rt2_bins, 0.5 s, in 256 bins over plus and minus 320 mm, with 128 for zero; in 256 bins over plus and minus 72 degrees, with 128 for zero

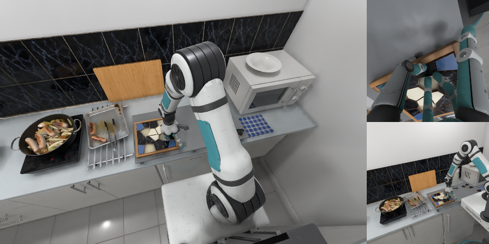R 493 130 95, 0 0 -100, -15 99 0, 21, tips 0 -18 146, 99 -32 140, 11 16 147, -11 15 146, -100 -33 140. Base. Camera 14 170 898, 57 -14 -81, -24 -97 0

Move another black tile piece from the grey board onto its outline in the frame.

0 128 127 134 128 128 126 128 128 117 129 131 127 125 134 136 128 121 137 128 125 127 125 128 128 128
